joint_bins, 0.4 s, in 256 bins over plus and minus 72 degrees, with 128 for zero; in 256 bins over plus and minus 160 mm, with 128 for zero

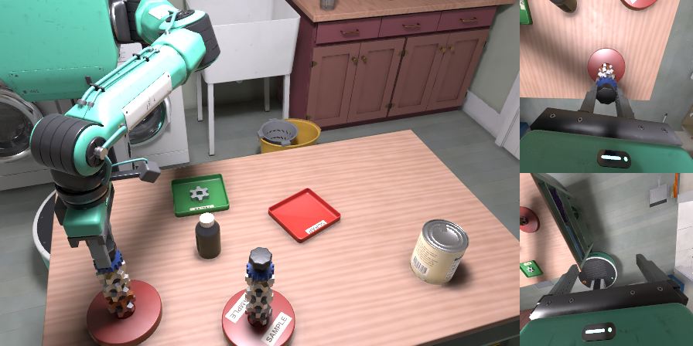R joints 138 29 -124 70 -50 99 -148, 635 -257 410, 0 0 -100, 0 -100 0, 110. L joints 105 17 -106 48 108 -91 -63, 775 175 192, 0 0 -100, 100 -4 0, 34. Torso joints 466. Base. Camera 1256 330 737, -75 14 -65, 17 98 2

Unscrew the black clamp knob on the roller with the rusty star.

128 128 128 128 128 128 128 255 130 127 123 128 132 129 207 0 128 128 128 128
